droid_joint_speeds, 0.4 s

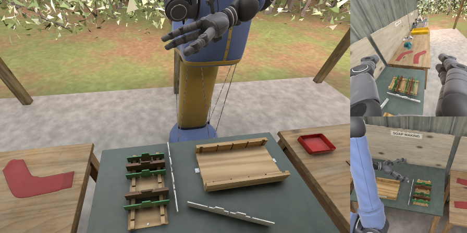R joints 155 -10 -146 138 -82 19 3, 565 -306 1391, 29 -90 -31, -95 -23 -22, 151, tips 0 -88 177, 15 86 179, -15 86 179. Torso joints 803. Base. Camera 1087 -395 1605, -69 11 -71, 14 99 2

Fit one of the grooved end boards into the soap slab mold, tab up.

[-0.27, 0.49, -0.02, -0.06, 0.07, -0.21, -0.01, 0.22, 0.000, 0.024, -0.001, 0.000, -0.035, 0.000, 0.000, -0.035, 0.000, 0.000, 0.000, -0.001, -0.002]
